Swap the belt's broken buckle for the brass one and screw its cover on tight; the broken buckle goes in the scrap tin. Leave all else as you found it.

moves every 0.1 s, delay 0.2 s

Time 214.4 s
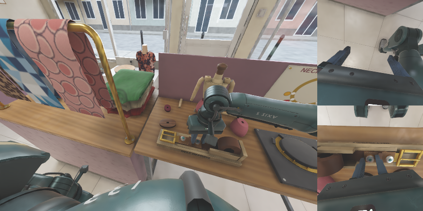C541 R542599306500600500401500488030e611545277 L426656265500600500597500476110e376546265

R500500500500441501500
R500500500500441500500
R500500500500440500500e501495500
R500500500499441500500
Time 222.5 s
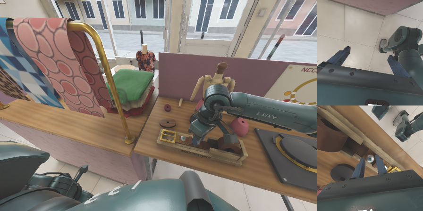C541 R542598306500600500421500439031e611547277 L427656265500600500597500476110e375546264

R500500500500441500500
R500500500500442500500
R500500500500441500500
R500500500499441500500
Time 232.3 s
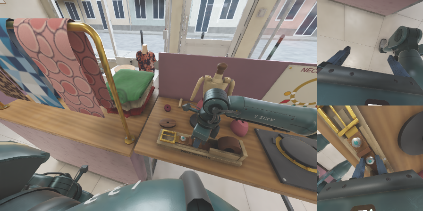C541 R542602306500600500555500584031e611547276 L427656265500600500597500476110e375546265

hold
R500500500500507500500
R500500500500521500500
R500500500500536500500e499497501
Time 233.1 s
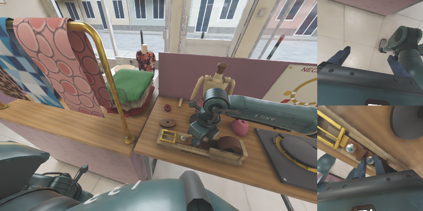C541 R542601306500600500582500558024e612546276 L427656265500600500597500476110e375546264

R500500500500555499500
R500500500500547499500
R500500500500532500500
R500500500500523500500
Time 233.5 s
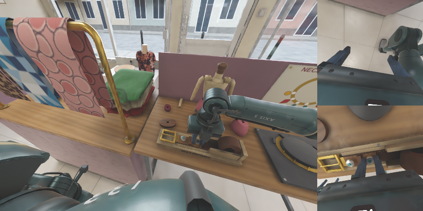C541 R542601306500600500596500473024e611548276 L427656265500600500597500476110e375546264

R500500500500520499500
R500500500500518499500
R500500500500518500500
R500500500500520500500
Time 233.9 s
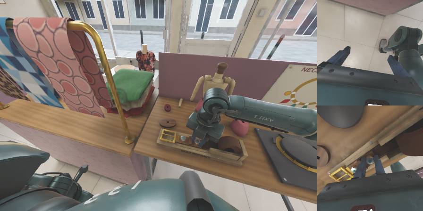C541 R542601306500600500579500438024e611549276 L426656265500600500597500476110e375546264

R500500500500522500500
R500500500500522500500
R500500500500521500500
R500500500500520500500
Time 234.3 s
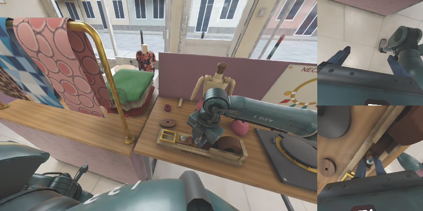C541 R542601306500600500557500418024e611549276 L427656265500600500597500476110e375546264

R500500500500519500500
R500500500500519500500
R500500500500519500500
R500500500500519499500
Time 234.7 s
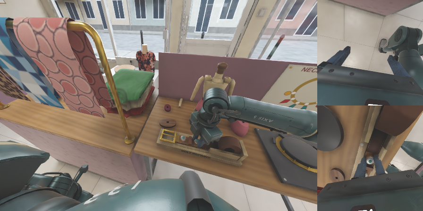C541 R542601306500600500531500405024e611550276 L427656265500600500597500476110e375546264

R500500500500519499500
R500500500500519500500
R500500500500519500500
R500500499500517500500
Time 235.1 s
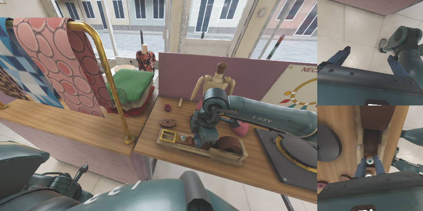C541 R542601306500600500504500400024e611551276 L427656265500600500597500476110e375546264

R500500500500495500500
hold
hold
hold
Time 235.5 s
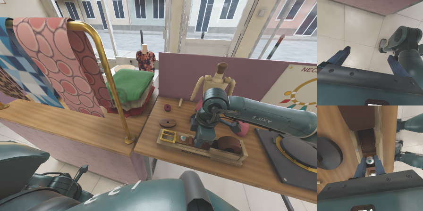C541 R542601306500600500489500401024e611551276 L427656265500600500597500476110e375546264

hold
R500500500500507500500
R500500500500513500500
R500500500500511500500
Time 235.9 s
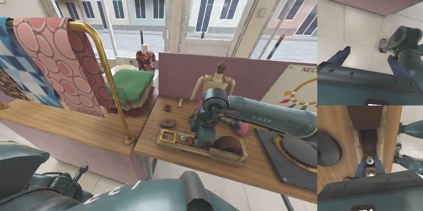C541 R542601306500600500494500400024e611551276 L427656265500600500597500476110e375546264

hold
R500500500500502500500
hold
R500500500500502500500
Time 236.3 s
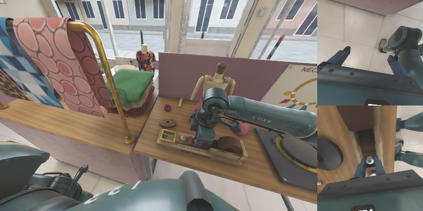C541 R542601306500600500482500402024e611551276 L427656265500600500597500476110e375546264

R500500500500508500500
R500500500500513500500
R500500500500510500500
hold
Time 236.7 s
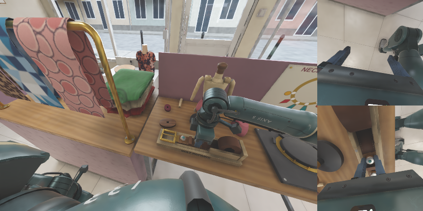C541 R542601306500600500475500403024e611551276 L427656265500600500597500476110e375546264

hold
R500500500500507500500
R500500500500513500500
R500500500500511500500
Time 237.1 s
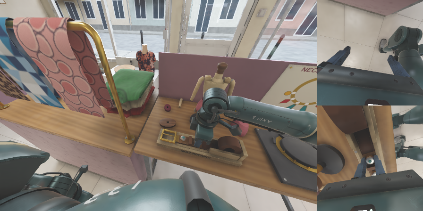C541 R542601307500600500470500405024e611552276 L427656265500600500597500476110e375546264

hold
hold
R500500499500507500500
R500500499500513500500
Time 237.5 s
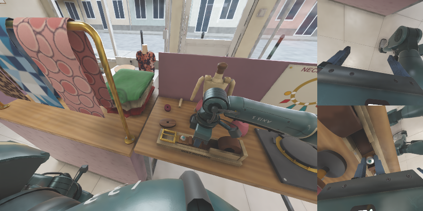C541 R542601307500600500458500409023e611552276 L427656265500600500597500476110e375546264

R500500499500510500500
hold
hold
R500500500500507500500
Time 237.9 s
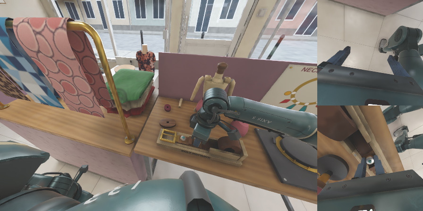C541 R542601306500600500448500415023e611552276 L426656265500600500597500476110e375546264

R500500500500513500500
R500500500500511500500
hold
hold
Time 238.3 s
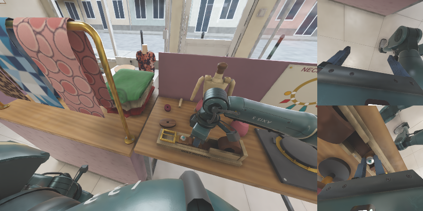C541 R542601306500600500441500419023e611552276 L427656265500600500597500476110e375546264

R500500499500501500510
R500500499500501500508
R500500500
hold
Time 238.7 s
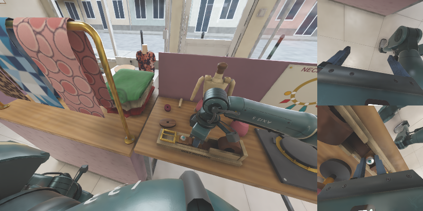C541 R542601306500600500438500422027e611553276 L427656265500600500597500476110e375546264

hold
hold
R500489500
R500476500500500500504
R500463497
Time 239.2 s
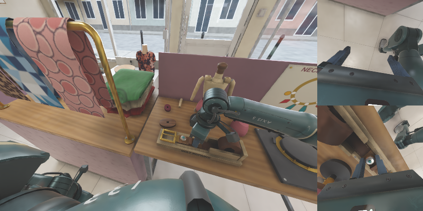C541 R542601306500600500437500422031e611553276 L427656265500600500597500476110e375546264

R502458492499500500523e502475501
R505459481e509467495
R508464470500500500529e514468487
R510471465
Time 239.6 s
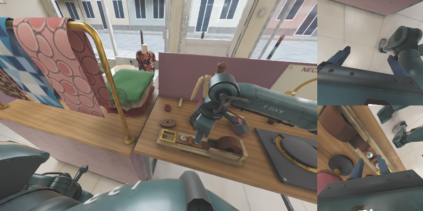C541 R542588305500600500437500422043e611545277 L427656265500600500597500476110e375546264

R509477466500500500518e513481484
R507483474
R505489482
R502495491
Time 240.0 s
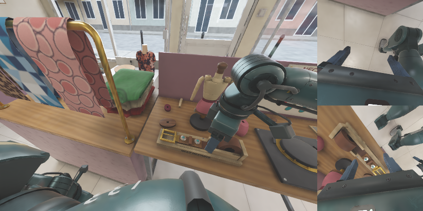C541 R546576293500600500437500422075e617534271 L427656265500600500597500476110e375546264

hold
R500500500
hold
hold
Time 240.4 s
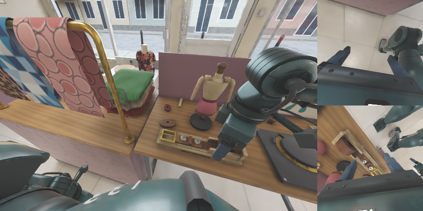C541 R548572287500600500438500422079e619532269 L427656265500600500597500476110e375546264

hold
hold
hold
hold
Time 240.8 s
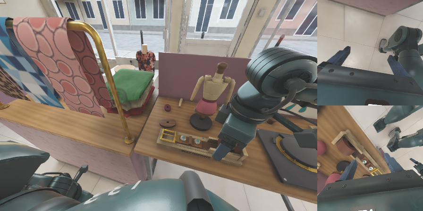C541 R548572287500600500438500422079e619532269 L427656265500600500597500476110e375546264

hold
hold
hold
hold
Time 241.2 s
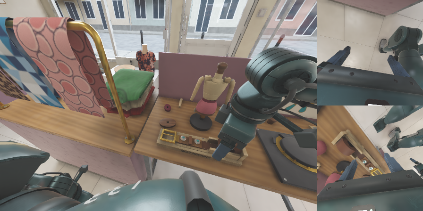C541 R548572287500600500437500422079e619532269 L427656265500600500597500476110e375546264

done
